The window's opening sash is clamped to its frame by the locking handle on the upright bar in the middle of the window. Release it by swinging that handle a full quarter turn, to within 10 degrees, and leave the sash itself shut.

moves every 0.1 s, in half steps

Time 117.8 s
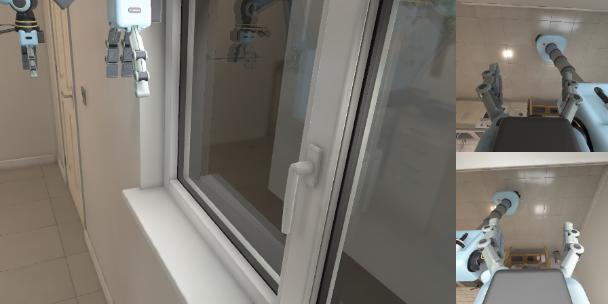C524 R463542409500600500548499412104e390510390 L343586582501600500548499413104e266510570

hold
R500504500 L500504500
R500516500e500516500 L500516500e500516500
R500532500e500534500 L500532500e500534500
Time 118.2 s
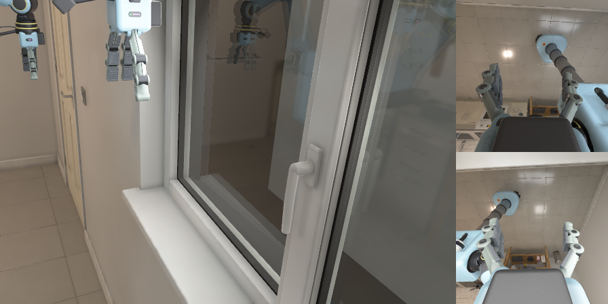C524 R463545409500600499548499412104e390511390 L343588582501600500548500413104e267511571

R500546500e499546498 L500546500e499546503
R500552500e498546494 L500552500e500548507
R498550501e498544494 L498550501e500546507
R498542501e499542498 L497542499e499544503
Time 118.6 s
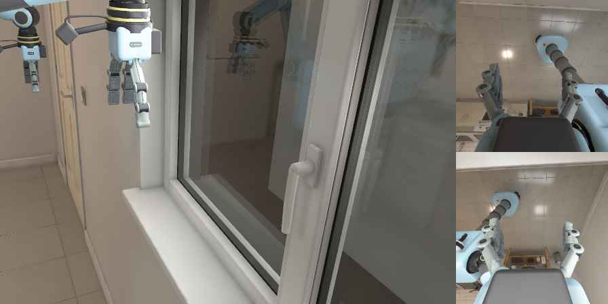C524 R463556409500600500548499412104e390521389 L343599583500600500549500413104e267521572

R499538498e501540502 L499538498e499540498
R499538498e501540502 L500538500e501540497
R500540500e501542502 L500540500e500542500
R500540500e501542502 L500540500e499544498
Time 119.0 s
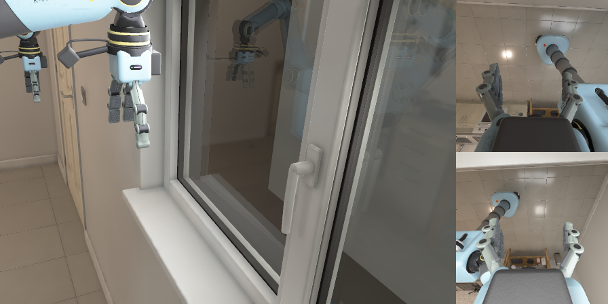C524 R463564409500600500548499412104e390529389 L343607582500600500548500413104e266530572

R498532501e502540506 L500534500e500540493
R498518501e500528507 L500518500e499528491
hold
R499500498
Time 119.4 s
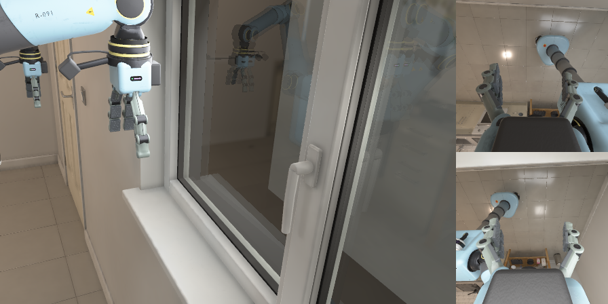C524 R463567409500600500548499412104e390535390 L343611582501600500548499413104e266535570

R499500498
hold
hold
R509508492505498492500
R524520478514496481500 L497500499
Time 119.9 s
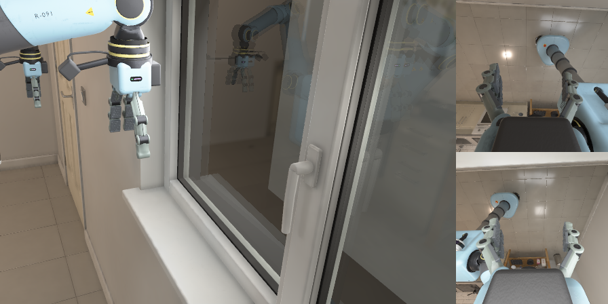C524 R464568408502600500548499413104e390536389 L343611583501600500548499413104e266535570

R533528467519494474500
R538530463519494471500
R540530467521494470500
R538528471521492470500 L501500502
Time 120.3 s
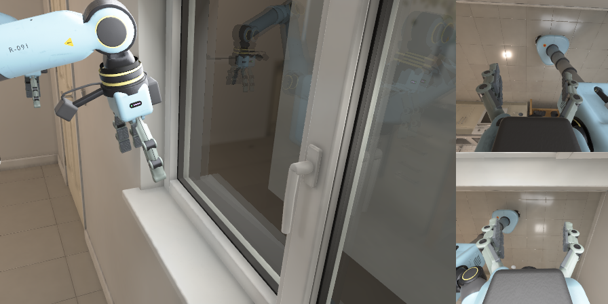C524 R472574401522596515552502415104e387546373 L342611582501600500548499413104e266536571

R539526472519492471500
R541526471519494471500
R544526472520494473500
R545526473520494473500
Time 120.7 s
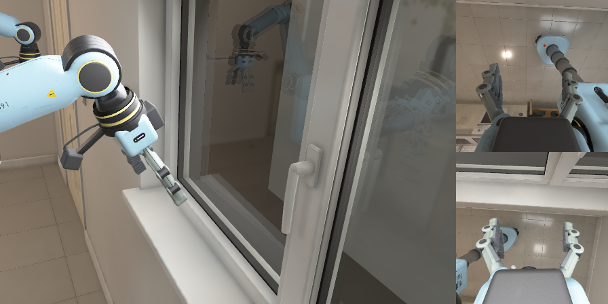C524 R480580395540586531557503418104e388564359 L343611582501600500548499413104e266535571

R550524475519494471500
R557522478519494471500
R567522478519496471500
R579522478519496471500
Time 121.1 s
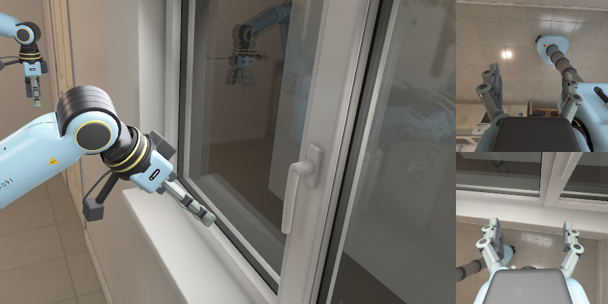C524 R492584390555571545562502421104e397590353 L343611582501600500548499413104e266535571

R576520482516496478500e523530506
R566514484512498485500
R552504485507500488500
R551500486508500490500
